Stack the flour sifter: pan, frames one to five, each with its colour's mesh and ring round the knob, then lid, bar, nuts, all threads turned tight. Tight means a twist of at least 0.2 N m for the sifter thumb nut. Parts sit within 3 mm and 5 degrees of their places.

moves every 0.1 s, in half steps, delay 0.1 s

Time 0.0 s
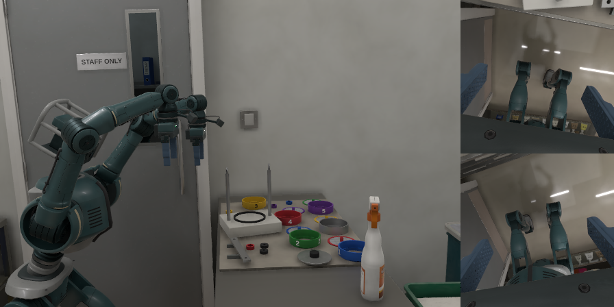C510 R448573601499600500496500400110e390543559 L466583651500600500496500400110e407550692

hold
R500498500 L500498500
R500490500e500490500 L500490500e500490500
R500480500e500478500 L500480500e500478500
R500470500e500468500 L500470500e500468500
R500462500e500462500 L500462500e500462500
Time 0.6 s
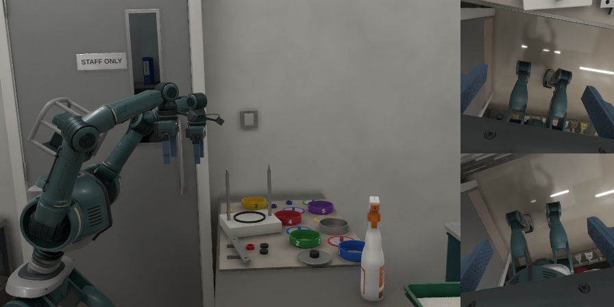C510 R448569601499600500496500400110e390539559 L466579651500600500496500400110e407546692

R500454500e502458502 L500454500e500458498
R500448500e501458504 L500448500e501458496
R500450500e502460502 L500450500e501460496
R500456500e502460500 L500456500e500460498
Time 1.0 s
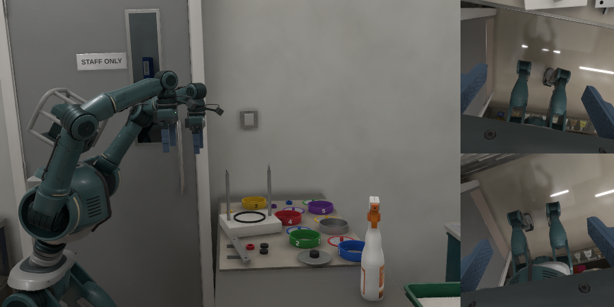C510 R448558601499600500496500400110e390530560 L466568651501600500496500400110e407537691

R500462500e500460498 L500464500e500460502
R500462500e498458500 L500462500e500458502
R500460500e500458500 L500458500e500460500
R500458500e500458500 L500458500e500458500
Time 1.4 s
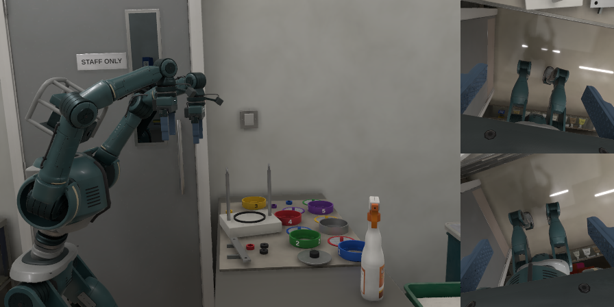C510 R448551601499600500496500400110e390521560 L466561651500600500496500400110e407529691

R500458500e500458500 L500460500e500458500
R500462500e500460498 L500462500e500460502
R500458500e500458500 L500458500e500458500
R500456500e500458500 L500456500e500458500
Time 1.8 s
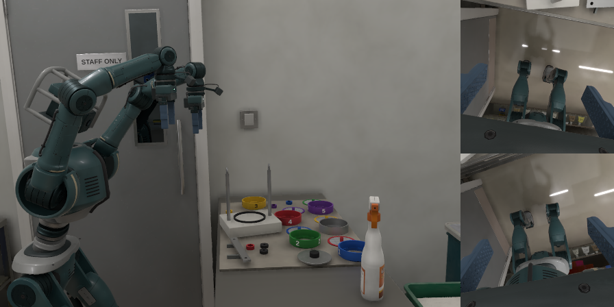C510 R448542601499600500496500400110e390512560 L466552651500600500496500400110e407520691

R500460500e500458500 L500458500e500458500
R500460500e500458500 L500460500e500458500
R500458500e500458500 L500460500e500458500
R500458500e500458500 L500460500e500458500
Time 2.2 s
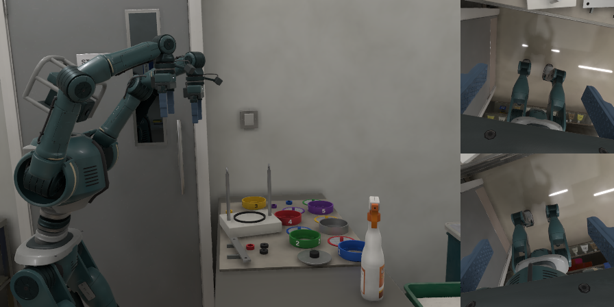C510 R448533601499600500496500400110e390503560 L466542651500600500496500400110e407510691

R500458500e500458500 L500458500e500458500
R500458500e500458500 L500456500e500458500
R500460500e500458500 L500458500e500458500
R500460500e500458500 L500460500e500460500
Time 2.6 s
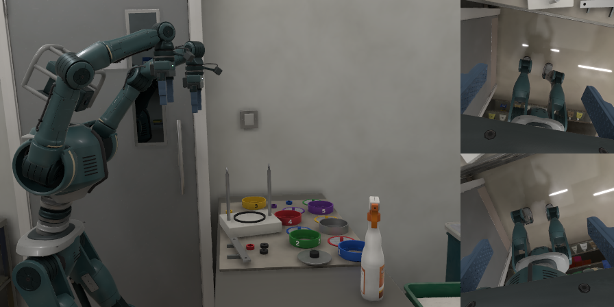C510 R448524601499600500496500400110e390494560 L466533651500600500496500400110e407501691

R500458500e500458500 L500460500e500458500
R500462500e498458498 L500464500e500458502
R500472500e497458493 L500470500e499458506
R500482500e497470495 L500480500e499470506
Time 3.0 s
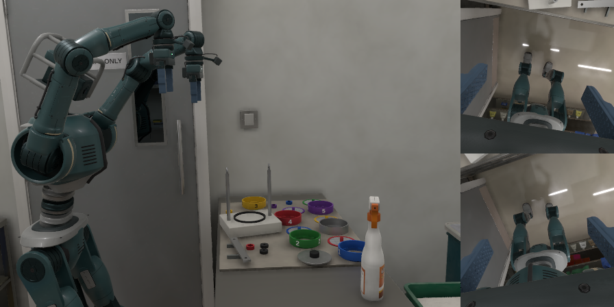C510 R447515601499600500496500400110e390485560 L466524651500600500496500400110e407492692

hold
R500498500
hold
hold
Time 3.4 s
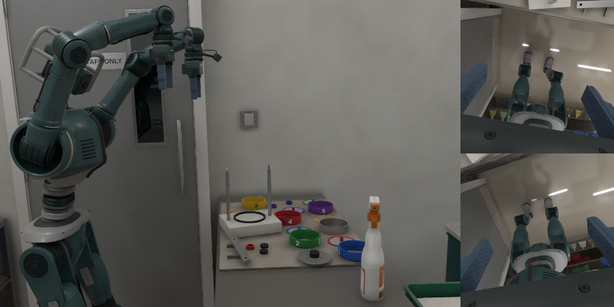C510 R448514601499600500496500400110e390483559 L466524651500600500496500400110e407491692

hold
B501501496
B505502488
B509504478
B513506468
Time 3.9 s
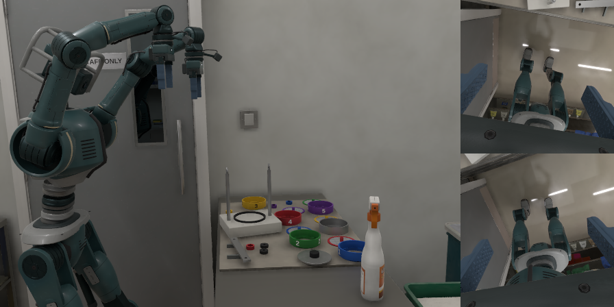C510 R448514598499600500493500400110e389483559 L469523648501600500492500400110e411491690

B516508458
B520510449
B523511441
B525512434
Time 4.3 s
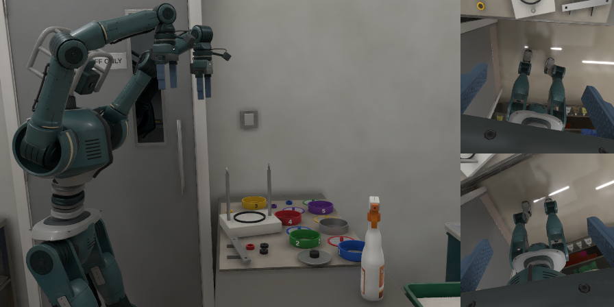C510 R451514589499600500480500402110e387483557 L477523636501600500480500402110e428491684

B528512428
B529513426
B530513423
B531514420
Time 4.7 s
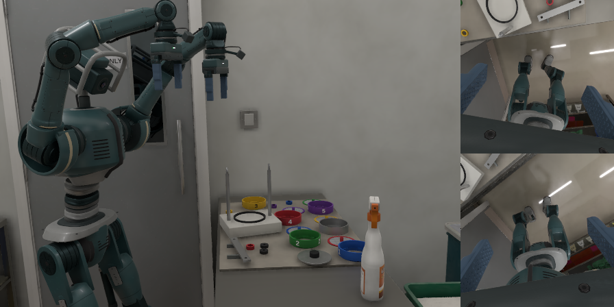C510 R453514571499600500460500409110e384483553 L489523611500600500460500409110e452491668

B532514420
B532514419
B531513422
B529513425
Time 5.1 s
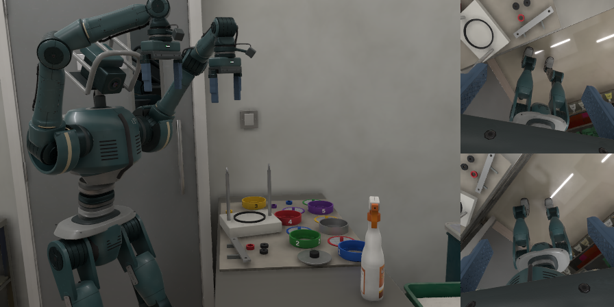C510 R451514552499600500439500421110e379483551 L496524582500600500439500421110e473491646

B527512431
B524511437
B522510443
B519509452
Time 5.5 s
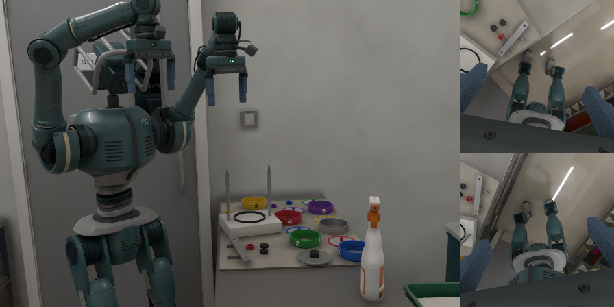C510 R445514534499600501423500437110e375483550 L495523554500600500423500437110e486491625

B515508461
B512506469
B508504479
B504502490
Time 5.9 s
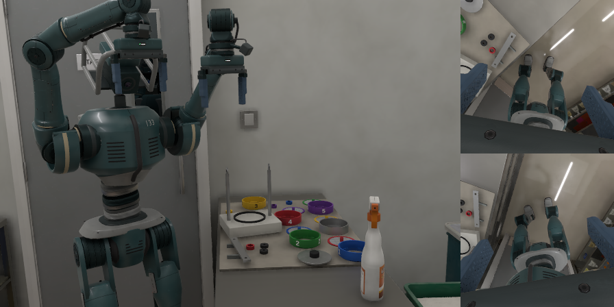C510 R441514528499600501417500444110e374483550 L493523543500600500417500444110e491491614

hold
hold
hold
hold
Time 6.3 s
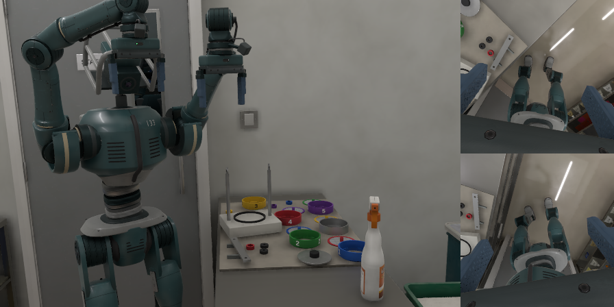C510 R441514528499600500417500445110e374483550 L493523542500600499417500445110e491491614

hold
L502502500
L506506499500500502500
L513516497499502504500
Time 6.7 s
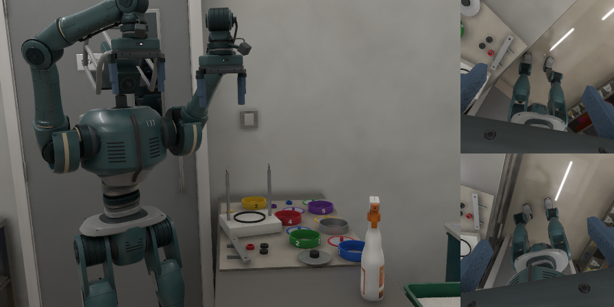C510 R441514527499600500417500445110e374483550 L493524542500600499417499445110e492491614

L524530493500504508500
L533542491500504510500e544532495
L543554491497504512500e556542496
L551568493497504516500e564550499
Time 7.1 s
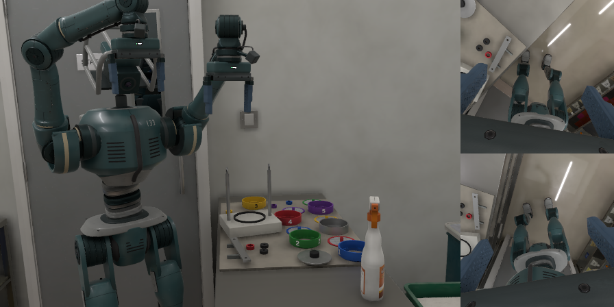C510 R441514527499600501417500445110e374483550 L500532540493600499415493447110e500497613

L559580494496504518500e567558502
L564590498496504518500e568568507
L569604503494502517500e573580514
L576614510494500517500e572590526
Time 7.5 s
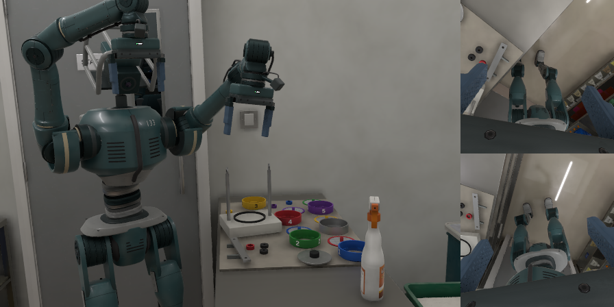C510 R441514527499600501417500445110e374483550 L512549539481598497415482450110e515512615

L579622521492498517500e568594533
L581626532493494515500e560594544
L584634547494492511500e556600555
L585634559492490507500e547600566
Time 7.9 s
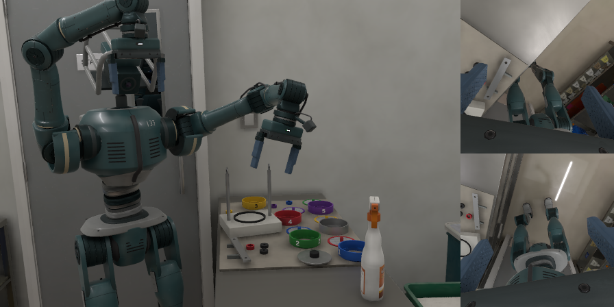C510 R441514527499600501417500445110e374483550 L531579546469595490420469449110e528533623

L586638576495488505500e534594577
L586634592496486501500e524584587
L582622604499486496500e515574591
L579612617502484490500e505560591
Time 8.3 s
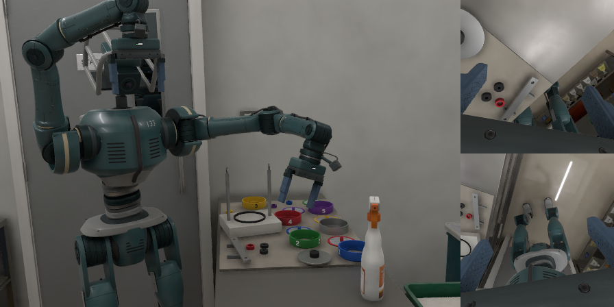C510 R441514527499600501417500445110e374484550 L550608565469594484426466442110e534551641

L575602627505486489500e497550591
L570586632505488485500e491538590
L563572634508490483500e485522587
L557558633512490482500e483512576
